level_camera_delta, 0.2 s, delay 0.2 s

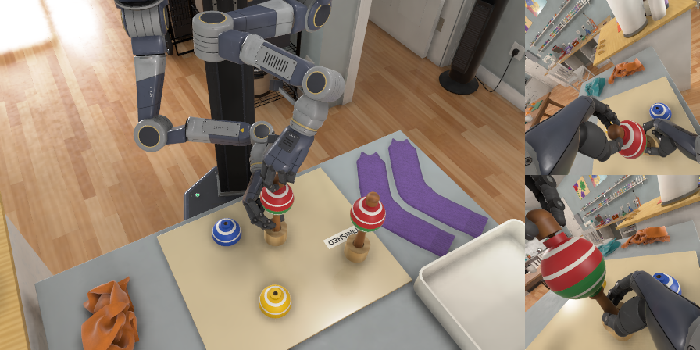R 30 935 629, 56 47 -68, -77 0 -63, 16, tips 15 30 124, 23 60 126, 6 62 125, -10 43 56, -22 42 51. L 34 766 627, -1 100 0, 66 0 75, 19, tips 15 -29 124, 24 -63 126, 6 -64 125, -10 -43 56, -22 -42 51. Base. Camera 1016, 0 77 64, 100 0 0

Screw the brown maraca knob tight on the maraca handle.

R501500500500500500486t504530488i497480492m500488495r500500500l501499500 L501501500500549501501t500501500i500498500m500498500r500500500l500500500 B500500500
